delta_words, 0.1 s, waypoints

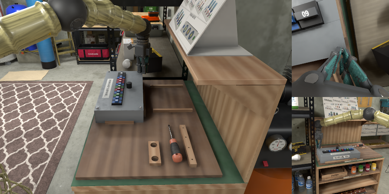R -14 462 1095, 0 100 0, 49 0 87, 8. Camera 558, 0 50 86, 100 -1 0

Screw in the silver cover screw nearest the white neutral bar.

R left 10 down 1 near 9 tipnear 1 cw 49 close 8
